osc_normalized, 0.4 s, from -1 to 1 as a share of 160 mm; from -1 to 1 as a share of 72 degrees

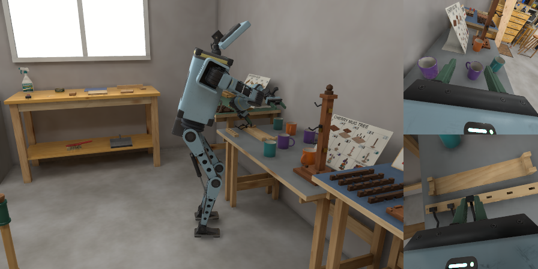R 351 161 96, 59 16 -79, 26 -96 0, 17. L 533 -2 246, 24 -92 -31, -97 -25 1, 66. Base. Camera -142 -2120 706, 5 95 -29, 100 -5 0

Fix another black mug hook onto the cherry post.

[0.000, 0.000, 0.000, 0.000, 0.000, 0.000, 1.00, 0.000, 0.000, 0.000, 0.000, 0.000, 0.000, -0.20, 0.058, -0.234, 0.000]
